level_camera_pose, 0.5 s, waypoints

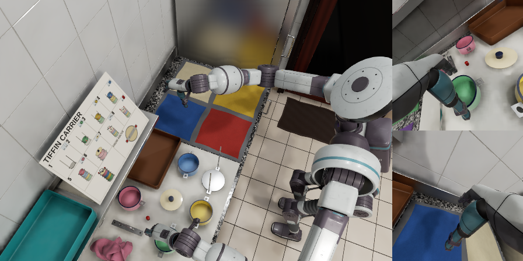R -108 1363 1021, -10 99 8, -76 -13 63, 119, tips 21 -14 152, 30 130 154, 6 130 155. L -131 1441 306, 0 100 1, 92 1 -38, 119, tips 21 14 152, 30 -130 154, 6 -130 154. Base. Camera 1519, 0 86 51, 100 0 0
R473841505490599508424487563119t500500500i500500500m500500500 L467860326500600501592501462119t500500500i500500500m500500500 B500500500

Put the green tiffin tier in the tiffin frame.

L467868327500600500592500462119
